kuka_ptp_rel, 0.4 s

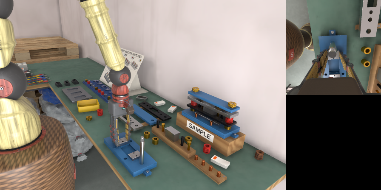R joints -11 3 43 116 0 19 -96, 399 72 48, 0 0 -100, 96 29 0, 45. Torso joints 303. Base. Camera 248 -696 570, 28 88 -38, 96 -29 2

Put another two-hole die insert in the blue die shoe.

PTP_REL {A1 0.11, A2 0.33, A3 0.17, A4 -0.20, A5 0.02, A6 -0.31, A7 -0.12}
GRIP(34.0)
